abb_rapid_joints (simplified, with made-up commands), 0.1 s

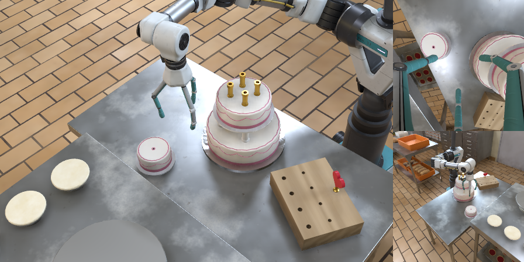R joints 128 35 -108 60 -71 98 60, 705 -227 213, -1 1 -100, -80 60 1, 111, tips 0 -62 200, 53 31 200, -54 31 200. Torso joints 185. Base. Camera 1246 674 1292, -37 -56 -74, -80 60 -6
MoveAbsJ [127.6,34.7,-107.8,59.9,-70.9,97.5,60.2], v10, fine, tool0;
g_MoveTo 111.0;
Set_thumb [0.0,-62.1,199.8];
Set_index [53.5,30.8,200.1];
Set_middle [-53.7,30.6,200.0];
Set_torso [185.2];
Set_base [0.0,0.0,0.0];

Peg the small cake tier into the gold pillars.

MoveAbsJ [122.2,32.6,-108.6,51.7,-72.6,93.7,54.1], v400, fine, tool0;
g_MoveTo 129.6;
Set_thumb [0.0,-71.2,199.7];
Set_index [61.5,36.0,199.9];
Set_middle [-61.7,35.8,199.9];
Set_base [0.1,0.1,0.0];
